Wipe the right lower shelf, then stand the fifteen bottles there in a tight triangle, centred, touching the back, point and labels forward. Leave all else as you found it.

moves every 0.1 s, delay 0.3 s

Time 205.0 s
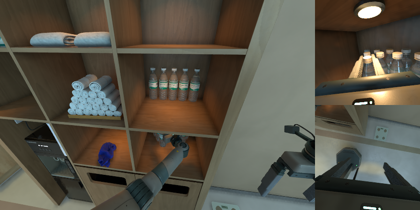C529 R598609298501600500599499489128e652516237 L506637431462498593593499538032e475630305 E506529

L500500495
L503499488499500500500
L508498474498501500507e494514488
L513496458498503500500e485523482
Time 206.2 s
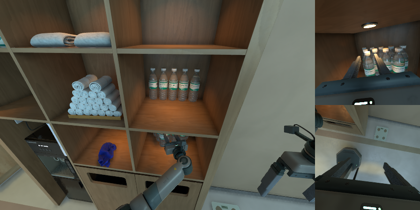C529 R598610298501600500599499489128e652516237 L514635405479501598598499521053e460648288 E506529

L516486427501525500500
L517482432501526500500e450508481
L517475439501526500500e452502495
L518468447501526500500e456495510
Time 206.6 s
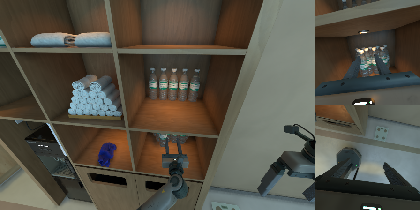C529 R599610298501600500599499489128e652517238 L519632382506501600600499494053e445658274 E506529

L520460456501526500500e461489526
L522451465501526500500e467481542
L522443474501526500500e473472557
L523435482501525500500e479463570
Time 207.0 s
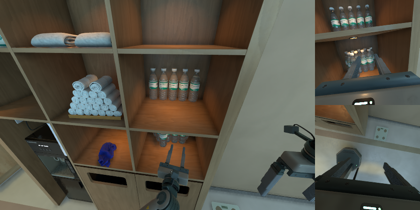C529 R599610298501600500599499489128e652517238 L525626362533501594594499467053e429660270 E506529

L522430489501524500500e486455577
L521426493501521500500e493449578
L518425496500517500500e502446574
L515424498500512500500e513446567
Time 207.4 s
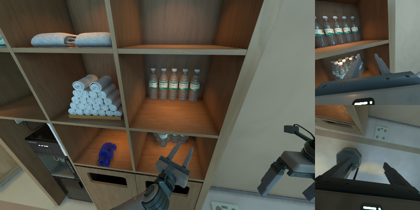C529 R599610298501600500599499489128e653517238 L533607352560500580580500440053e420649291 E506529

L511424502500506500500e524448559
L507425507500499500500e537450552
L505429517500493500500e543451546
L505435531500489500500
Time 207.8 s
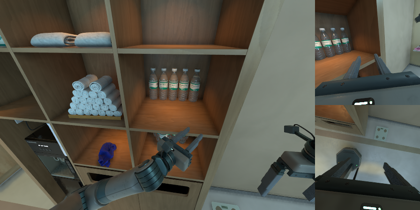C529 R599610298501600500599499489128e653517237 L538587351573500569569499427053e421637308 E506529

L506444545500488500500
L506454556500488500500
L506465564500489500500e522466520
L507473568501489500500e517471516
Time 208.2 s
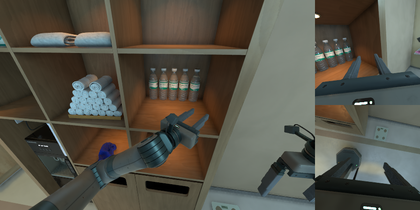C529 R599610298501600500599499489128e653517237 L541564356570500571571500430053e433621324 E506529

L507480571501490499500e515474513
L508485573501490499500e516477510
L508488574500491499500
L508489574500491500500
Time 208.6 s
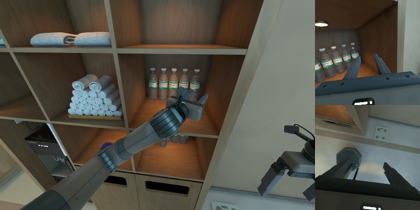C529 R599609298501600500599499489128e652516237 L544551375561500579579500439053e442609331 E506529

L509490573500492500500
L510491573501492500500e525472508
L511492570501493500500e526471507
L513493565500494500500e527469506
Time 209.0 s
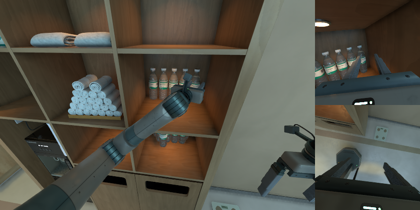C529 R599610298501600500599499489128e652517237 L547547399552500585585499448053e447601334 E506529

L513493555
L512495541
L508497528
L505499517
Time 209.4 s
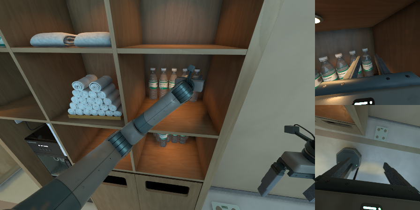C529 R599609298501600500599499489128e652516237 L552544421545500589589500455053e455592336 E506529

L502499510
hold
hold
hold
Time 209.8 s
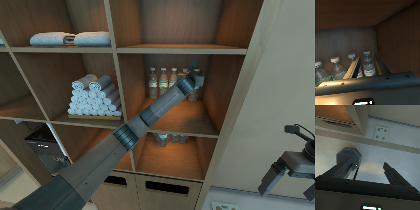C529 R598609298501600500599499489128e652516237 L555543433544500590590500456053e461585337 E506529

hold
hold
hold
hold
L498499499
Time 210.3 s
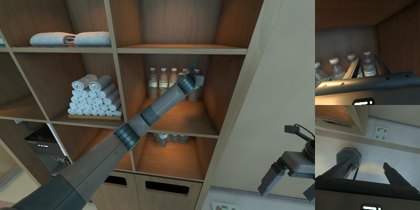C529 R599609298501600500599499489128e652516237 L556543434544500590590500456053e462584337 E506529

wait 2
L502498507
L506497516
L513496529
L516496537
L516496536
L512497529
